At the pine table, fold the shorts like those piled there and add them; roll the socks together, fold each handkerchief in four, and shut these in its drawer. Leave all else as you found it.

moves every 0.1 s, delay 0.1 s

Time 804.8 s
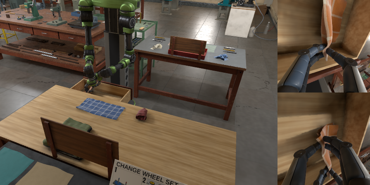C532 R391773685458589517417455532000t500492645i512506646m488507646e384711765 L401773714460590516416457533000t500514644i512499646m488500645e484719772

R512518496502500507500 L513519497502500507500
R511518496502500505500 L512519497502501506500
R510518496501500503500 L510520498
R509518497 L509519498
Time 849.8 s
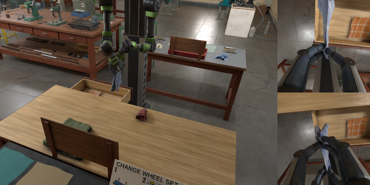C532 R457708658499600501407499536000t500491645i512503647m488502646e433670748 L469708686501600499407501536000t500511645i512496647m488497646e534677747

L503500504
hold
hold
hold
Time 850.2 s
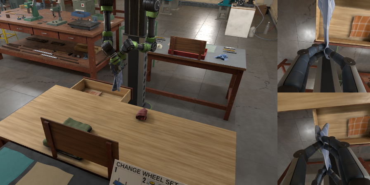C532 R459708658499600501407499536000t500491645i512503647m488502646e433670748 L470708687501600499407501536000t500511645i512496647m488497646e535677748

hold
R499500500 L500501502
R499503500e500505500 L500504502e500505500
R499510500e500511500 L500511502e500511500
R499517500e500519500 L500518502e500519500
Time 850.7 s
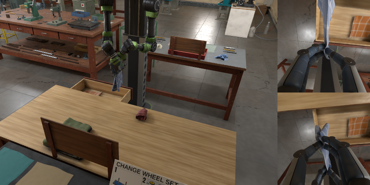C532 R459710659499600501407499536000t500491645i512503647m488502646e433671748 L470710687501600499407501536000t500511645i512496647m488497646e535678748

R499524500e500523500 L501525502e500523500
R499529500e500526501 L501530502e501525501
R499530500e500526501 L500531502e501526501
R500528500e500526500 L500529503e501526501
